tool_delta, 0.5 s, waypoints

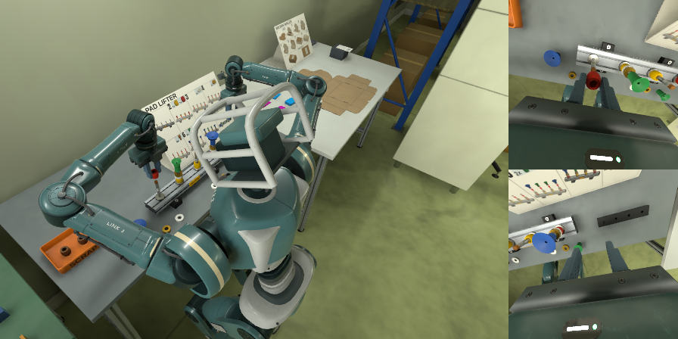R -39 693 1008, 0 100 0, 59 0 81, 46. L -291 722 683, 0 100 0, 58 0 81, 26. Base. Camera 1734, 5 71 70, 100 -7 0

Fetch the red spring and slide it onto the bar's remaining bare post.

R500500500 L500500527500500500474 B500500500
